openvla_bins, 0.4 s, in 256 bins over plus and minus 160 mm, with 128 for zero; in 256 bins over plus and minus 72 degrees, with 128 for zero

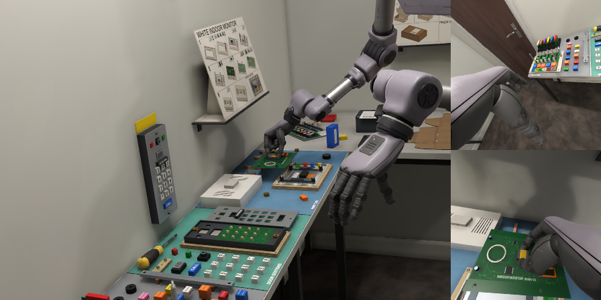R 174 22 1956, -6 99 -9, -79 1 61, 7, tips 13 29 124, 21 56 125, 5 45 63, -12 42 56, -28 39 51. L 251 102 986, 11 95 30, 93 -21 31, 96, tips 15 12 123, 26 -105 124, 5 -106 125, -16 -106 122, -40 -102 103. Base. Camera 706, -11 -95 -30

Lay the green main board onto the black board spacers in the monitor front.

183 120 97 128 131 127 0 129 130 127 128 126 126 128 128 128 128 128 128 128 129 127 128 128 128 128 128 128 255 128 128 128 128 128 128 128 128 128 128 128 128 128 128 128 128 128 128
